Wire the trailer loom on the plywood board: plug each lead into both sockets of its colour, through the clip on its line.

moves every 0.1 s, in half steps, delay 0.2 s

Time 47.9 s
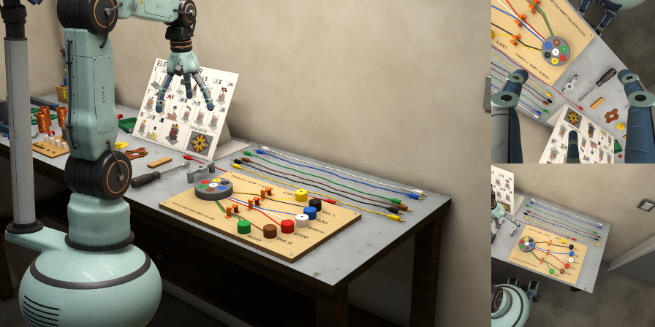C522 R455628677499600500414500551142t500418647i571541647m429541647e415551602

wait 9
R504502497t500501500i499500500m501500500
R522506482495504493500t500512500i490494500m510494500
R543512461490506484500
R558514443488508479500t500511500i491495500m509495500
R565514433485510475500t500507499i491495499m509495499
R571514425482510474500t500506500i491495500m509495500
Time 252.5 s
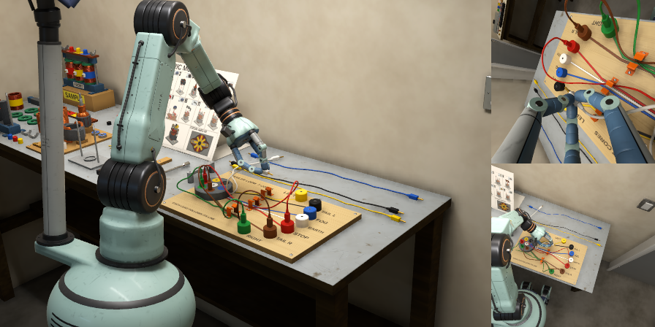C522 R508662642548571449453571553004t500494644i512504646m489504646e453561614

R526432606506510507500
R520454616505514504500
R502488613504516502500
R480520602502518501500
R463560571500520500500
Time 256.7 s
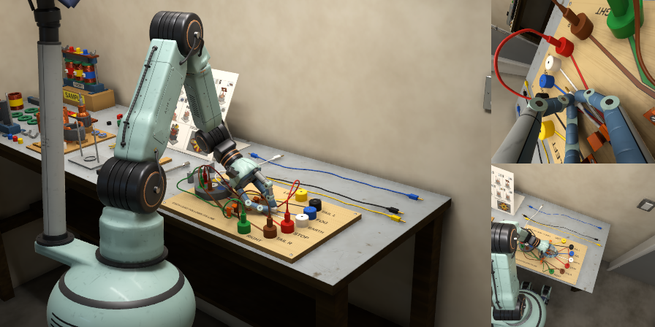C522 R512686628561561450453579538004t500494644i512504646m489504646e460570625

R511456515502498505500
R508444516504502506500
R507438516504506506500
R507438514506506507500
R512434513506506507500
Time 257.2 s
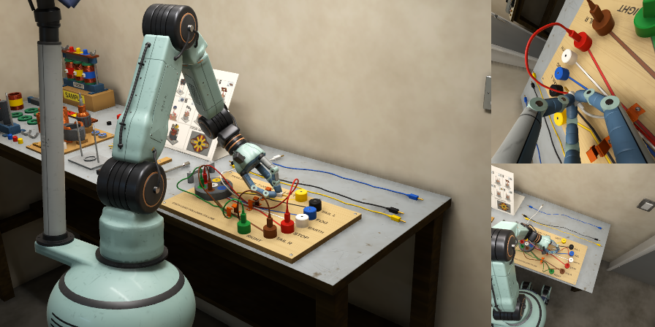C522 R516676632562565455448576538004t500494644i512504646m489504646e457564616

R516432509506506507500
R523430503507504509500
R524432499508502507500
R520448498505502504500
R516466498503502503500
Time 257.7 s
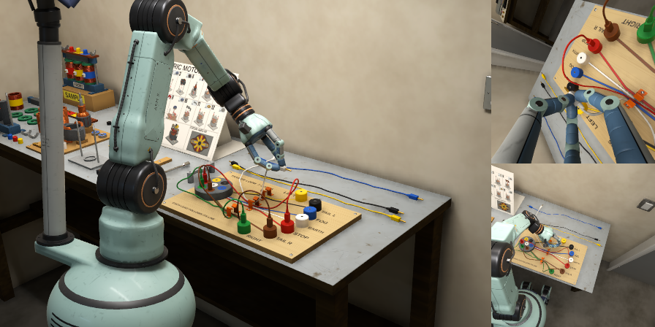C522 R519658635554572456444570545004t500494644i512504646m489504646e453557605

R509484499
hold
hold
hold
R523492475501504507500
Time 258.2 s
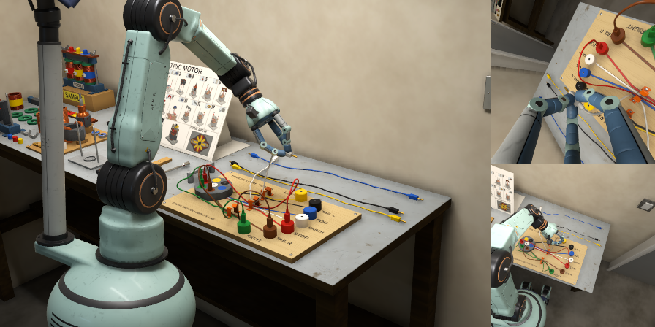C522 R522650635551575458443567548004t500494644i512504646m489504646e451556600

R549482449507510514500
R568476428510512517500
R576472419513510516500
R574472418514508514500
R567478421513504516500
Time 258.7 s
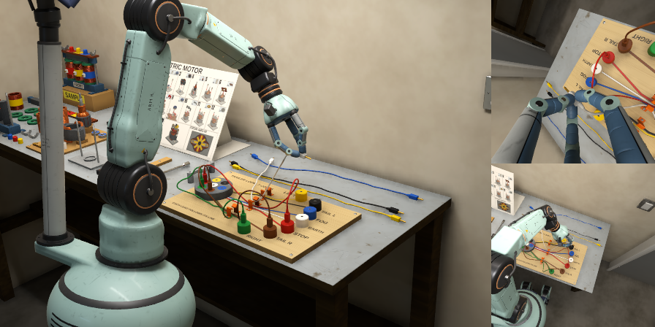C522 R533647623540582459440557555004t500495644i512505646m489504646e452555597

R543496436514492523500
R518518449516480530500
R491538464518468535500
R469550475522462541500
R464554481528464544500
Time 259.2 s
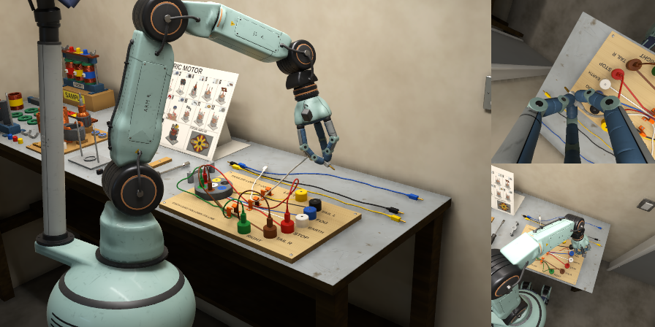C522 R545647606522594474425533557004t500495644i512505646m489504646e456555593

R468556487532468548500
R475554498536480560500
R485550509538492571500
R493550517538496576500
R496548516534498570500
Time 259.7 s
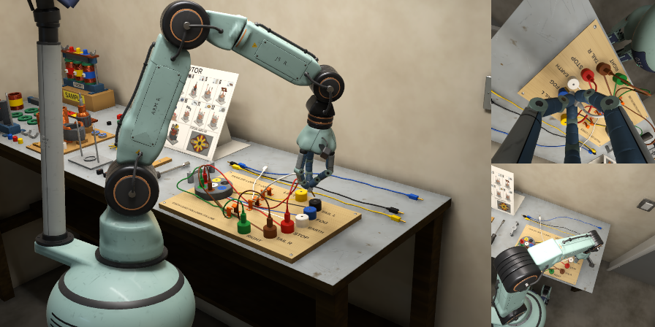C522 R535661604477597505410477537004t500495644i512504646m489504646e469559591

R495544511524498547500
R498538506513498522500
R497528501
R498518499
R500510500
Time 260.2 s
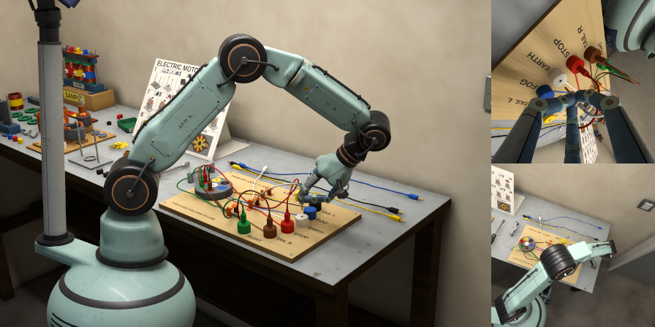C522 R533672608437574524430433524004t500495644i512504646m489504646e499578590

hold
hold
hold
R500502500499500502500
R500506500498500504500
R500510500
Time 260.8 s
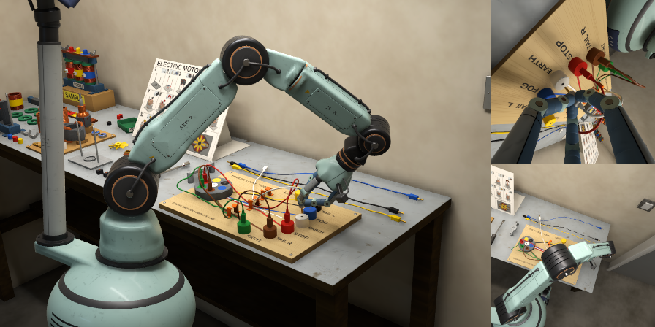C522 R533674608438574524430433525004t500495644i512504646m489504646e500579590

R502510501
R500510500
R500510500
R499512502
R499512502
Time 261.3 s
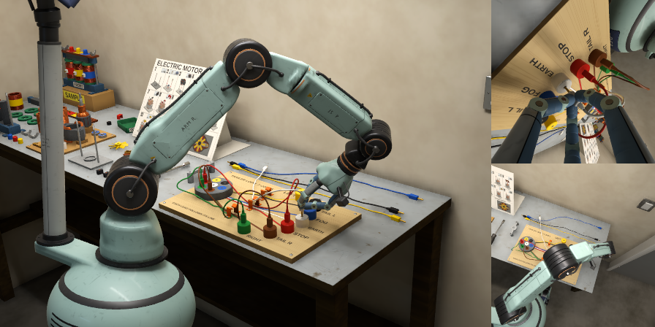C522 R533676608436574523431432525004t500495644i512504646m489504646e501581590

R500512500
R500514500
R500512500t500504498i486494492
hold
hold
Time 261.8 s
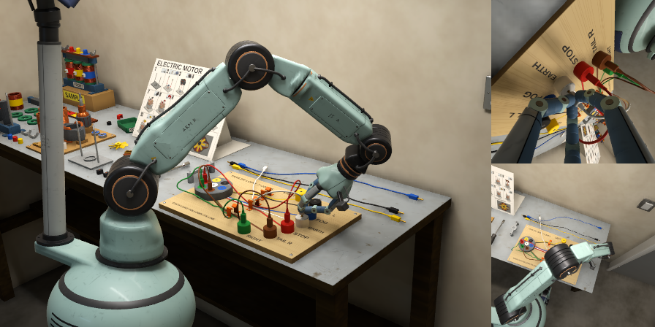C522 R533679608436574523431432525004t500495644i512505646m489505646e502582590

hold
R497500501i488494493m512494493
R497496501500500496500t500501500i495498498m505498498
R497490501495500485500t500499500i500501500m500501500
R495482502490500477500t500498500i502502500m498502500
R492478503486500466500t500496500i504503500m496503500
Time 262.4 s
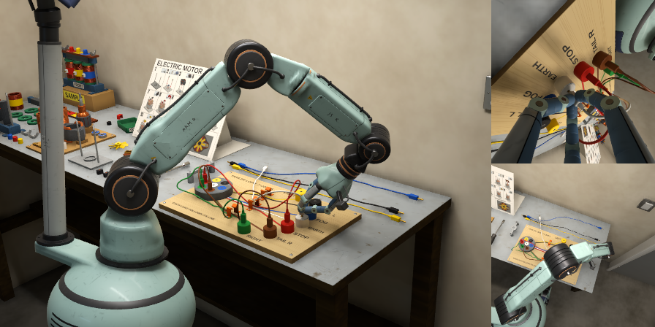C522 R533679608439575523429434525005t500494644i512505646m488504646e502582590

R490478504483500456500t500490501i505505500m495505500
R488480504483500452500t500489501m496504500
R490484504482500454500t500492501i501502500m498503500
R492490503484500459500t500496501
R492494503489500468500i499500500
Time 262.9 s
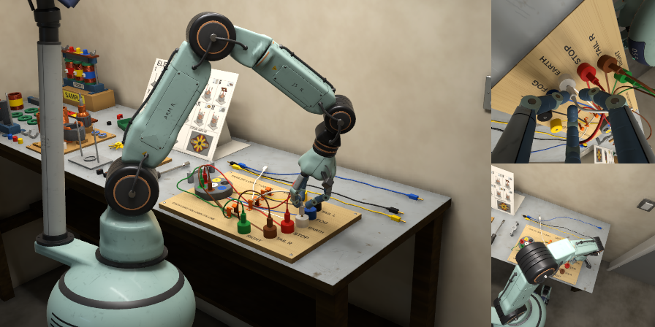C522 R532674608471595511411469533021t500484645i518509646m484509646e482566593

R495496502494500483500t500499501
hold
R502500501498500499500
hold
R500500500
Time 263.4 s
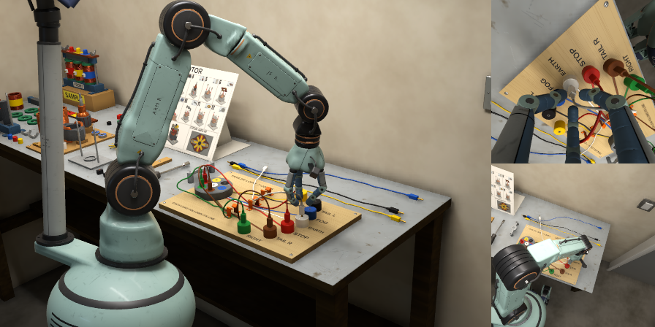C522 R531673608490599504407489534023t500481647i517509646m483510646e468559593

Rt500505500i496498500m504498500
R501504498
R501506498t500505500
Rt500505500i496498500m504498500
R498502499t500505500i496498500m504498500
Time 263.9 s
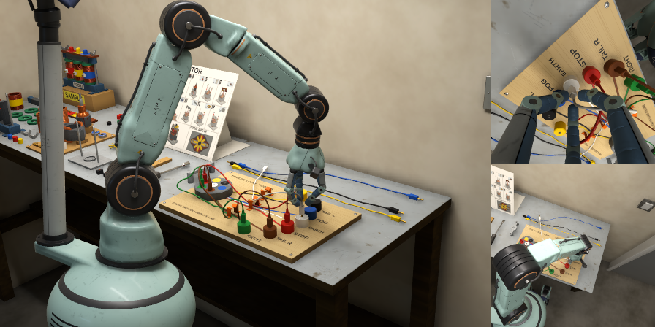C522 R531674608490599504407489534015t500486647i514508646m487508646e469559593

Rt500505500m504498500
R500504500t500505500i496498500m504497500
R500506500t500505500i496498500m504497500
R500508500t500500499i496498500m504497500
R500512500t500503498i497498498m503498498
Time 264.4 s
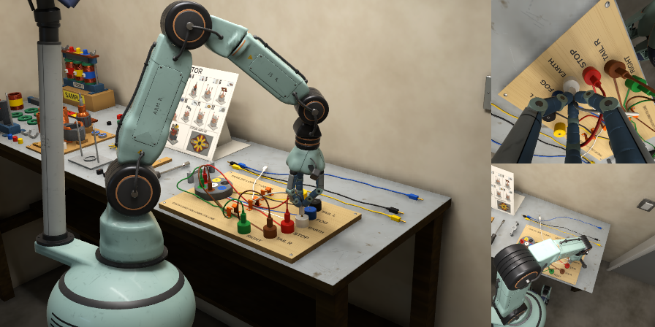C522 R531675608490599504407489534004t500492647i510505647m491506647e469559593

R499516502t500507496i492495495m509495494
R500518500t500512495i487493492m514492492
R500518500t500512494i485492491m515491491
R498518499
hold
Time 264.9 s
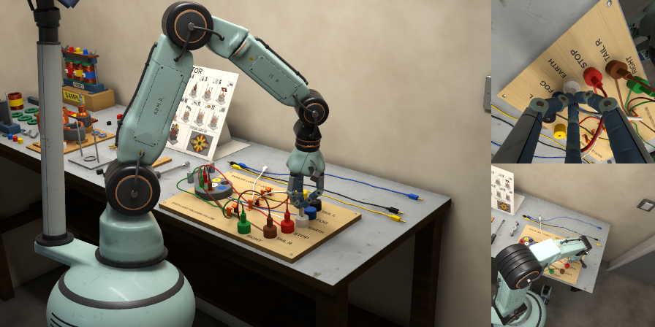C522 R531676608490599504407489534002t500493646i509505646m491506647e470560593

R497512501
hold
R497510501i486491491
R498504499t500505497i491494494m509494494
R500494500t500495499i501500498m499500498
R500486500t500487501i508504500m492504500
R500474500t500487500i509506500m491506500
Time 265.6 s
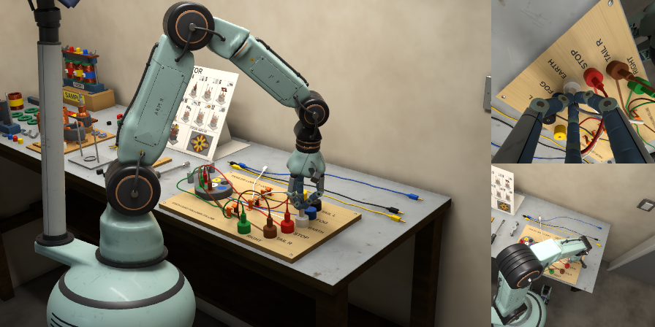C522 R531676608490599504407489534003t500492646i509505646m491505646e470560593

R503456497t500490501
R507440499t500496500i504503501m496503501
R509426504496504500500
R507424509490510498500
R498432525483520495500t500501500
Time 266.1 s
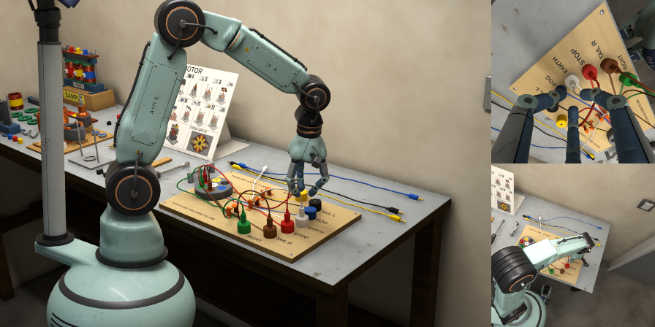C522 R532665608490599503407490535025t500479646i518510646m483510647e466558592

R488448540474530489500
R477468551469538481500
R469480556469544475500
R463484560472546467500
R459490559475548462500
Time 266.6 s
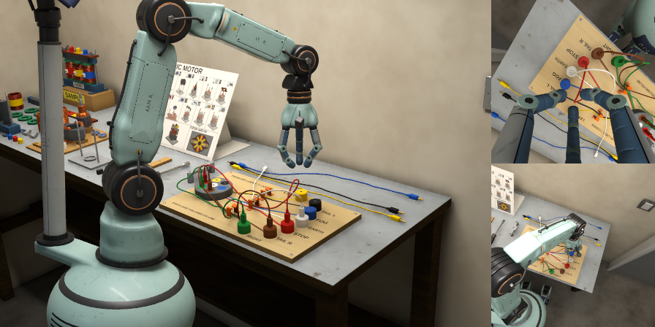C522 R529650617500598483419510558025t500480646i518511647m482511647e457555593

R452506554471550465500
R445526551466552471500
R436550547455556473500
R430568541443556475500
R439574529444546477500
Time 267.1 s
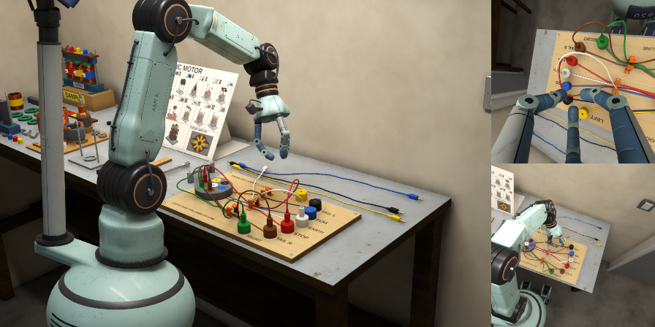C522 R514654632514582444467557575025t500480646i518511647m482511647e458560607

R451574515452536480500
R468568498466526488500
R483556489480518496500i499499500
R492538488492512499500m500499500
R497524492496506498500
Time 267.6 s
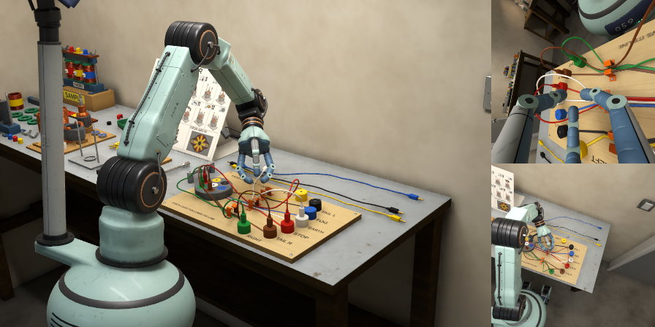C522 R502670634503553415497585553025t500480646i518511647m482511647e468577630

R497510497
hold
R500500500
hold
Rt500495499i497498500m503499500
hold
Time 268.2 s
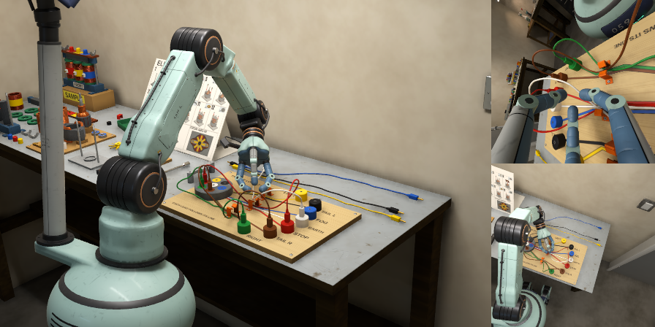C522 R501674633500550413500587550024t500480646i517510647m482510647e470581634

Rt500495499
Rt500493500i497498500m503498500
Rt500492501i497498500m503498500
Rt500492501i497498500m503498500
Ri497498500m503498500
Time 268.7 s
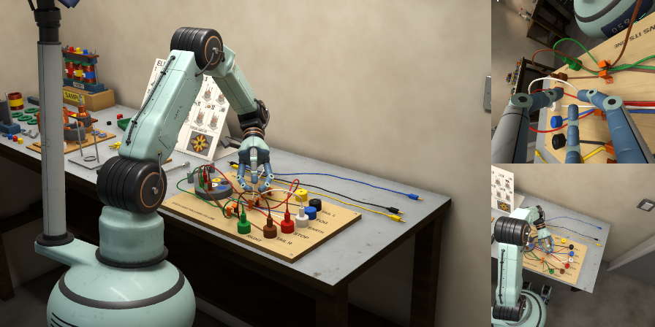C522 R501674633500550413500587550024t500473646i514508647m486508647e470581634

Ri497498500m503498500
Ri497499500m503498500
Ri496498500m503498500
Rm504498499
hold
hold
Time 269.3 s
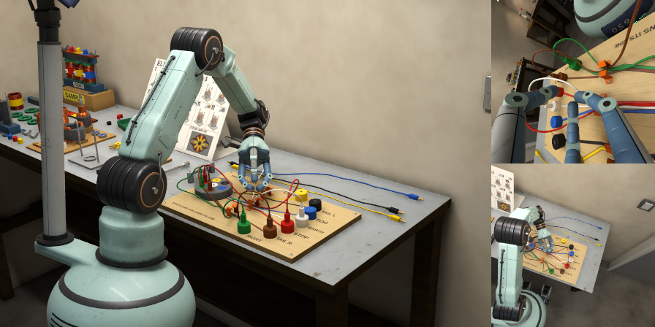C522 R501674633500550413500587550020t500467646i509505647m491505647e470581634

R499510493499502502500
R496520488
R497522486500498500500
R498520484503494499500
R500520485508486501500
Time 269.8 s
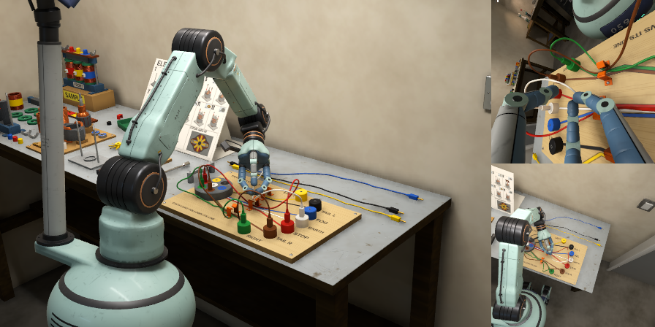C522 R501677631499550413500587550018t500467646i507504647m492504647e471582634

R502518486513478501500
R505518489516468502500
R508518490520460504500
R510516491522460505500
R511516494519462506500
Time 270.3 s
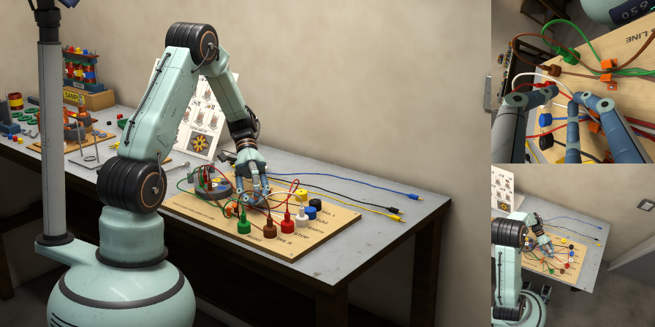C522 R502682627516559420487581557018t500467646i507504647m493504647e468578631

R509514499513474505500
R504512500509488504500
R495508496504506502500
R487502490502522501500
R484494491500526500500
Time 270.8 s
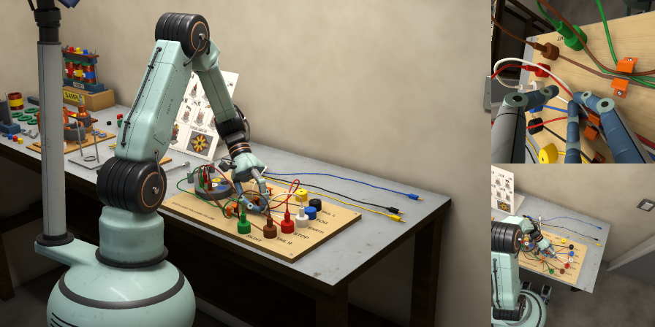C522 R505687626530569434470572563018t500466646i507504647m493504647e463571625

R486486497496526498500
R492472510494522498500
R497460523494518498500
R503448540496516498500
R506444550498516499500
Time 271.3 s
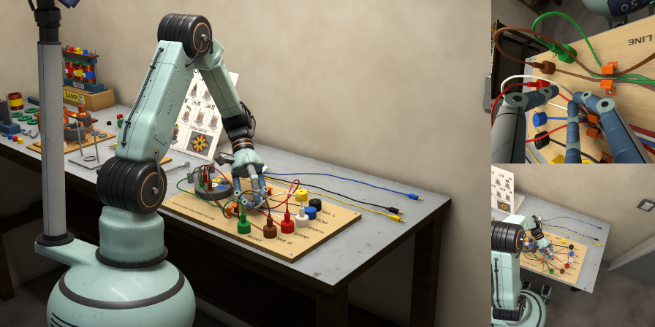C522 R501682627516568428486574566018t500466646i507504647m493504647e465571625

R505452545499512502500
R505468535499508502500
R503484519500506500500
hold
hold
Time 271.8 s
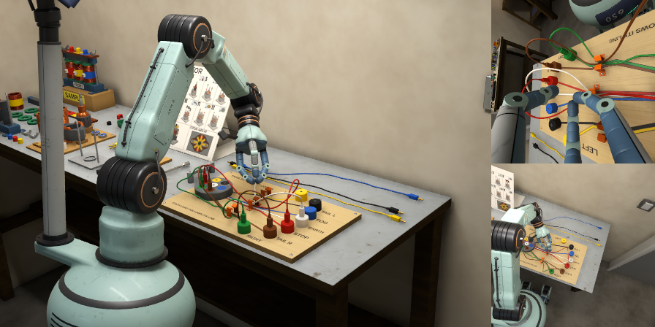C522 R502670638507567426493574567018t500466646i507504647m493504647e465572626

hold
R503478499522526498500t500511500i510506499m490506500
R503456497545554497500
R505442498559572494500t500512500
R503440503563582493500
R503442514562584497500
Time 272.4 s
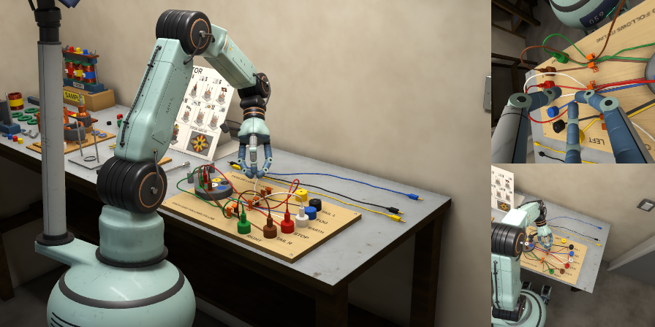C522 R502666638494578438509562578021t500474647i513507646m487507646e464567618

R503446525558584500500
R501454535555582503500
R502458544552580506500
R500466548547578512500
R500476548543574517500
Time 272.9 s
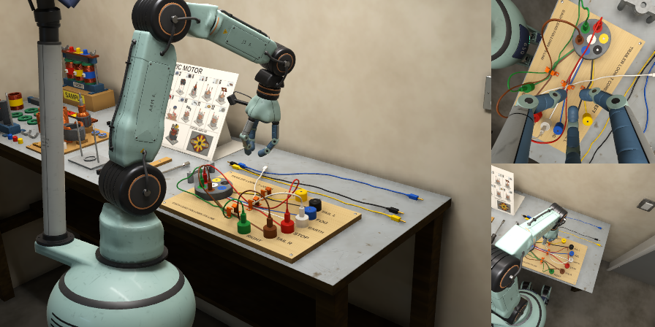C522 R502651645472596505573517566024t500480646i517510646m483510647e454555596

R502492555540572525500
R502508559535570531500
R501520561529568535500
R501528561525566538500
R500530563523562539500
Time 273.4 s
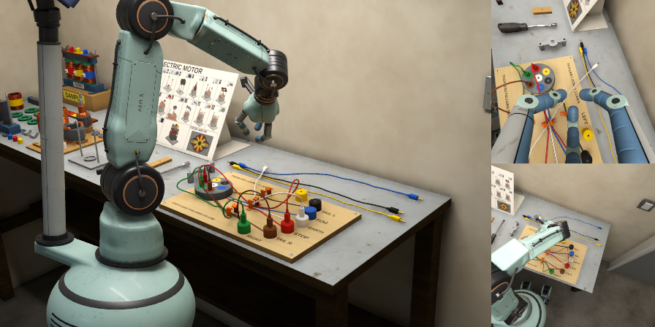C522 R503646661479579558598520508024t500480646i517510646m483510647e448553590

R500532563518562542500
R500538558513558542500
R497544555511558543500
R497548550509558542500
R498552549504556543500
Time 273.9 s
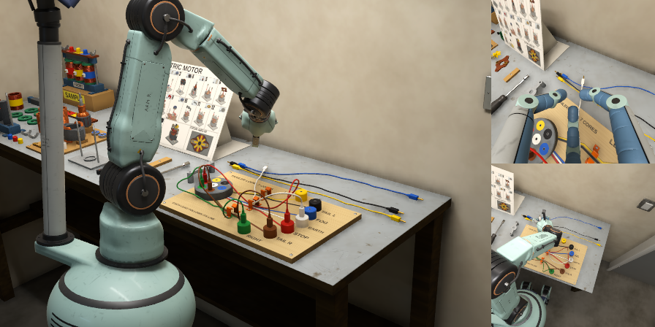C522 R504653678496561579573556461024t500480646i517510646m483510647e454555595

R498558549502556544500
R500556548502556542500
R499554545501550539500
R499552540501546535500
R500548532499536528500
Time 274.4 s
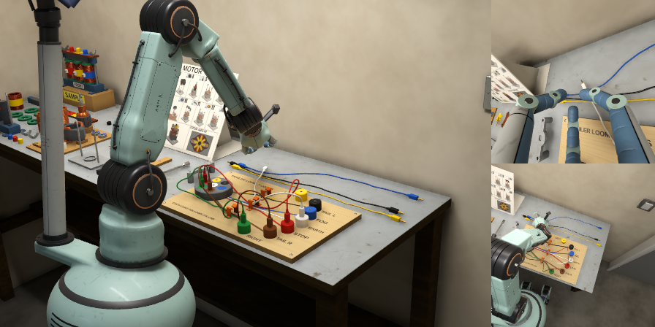C522 R506667691515560579515577438024t500480646i517510646m483510647e459559605

R501542524500522517500
R501538518501512509500
R502536512
R501532507
R501528507
